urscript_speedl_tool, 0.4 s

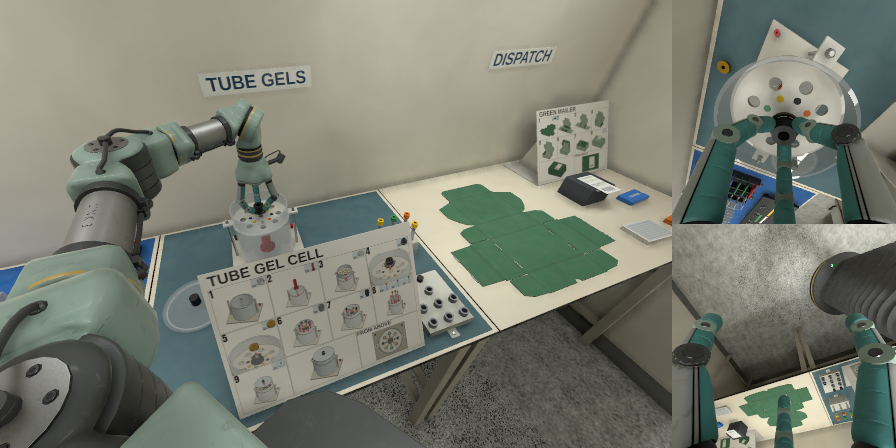R 541 203 -95, 0 100 0, -84 0 54, 142, tips 0 -82 147, 71 41 147, -71 41 147. L -218 464 629, -6 100 1, 98 6 -21, 24, tips 0 19 146, 17 -10 147, -19 -10 147. Base. Head 33 40. Camera 1503, 0 65 76, 100 0 0

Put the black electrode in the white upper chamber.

speedl(in_tool([0.000, 0.000, 0.000, 0.00, 0.00, 0.00]), a=5) # right
rq_move(0) # right
set_thumb([0.000, 0.000, 0.000]) # right
set_index([0.000, 0.000, 0.000]) # right
set_middle([0.000, 0.000, 0.000]) # right
speedl(in_tool([-0.003, 0.003, 0.037, 0.00, 0.02, 0.54]), a=5) # left
rq_move(238) # left
set_thumb([0.000, 0.000, 0.000]) # left
set_index([0.000, 0.000, 0.000]) # left
set_middle([0.000, 0.000, 0.000]) # left
set_base([0.000, 0.000, 0.000])
set_head([0.00, 0.00])
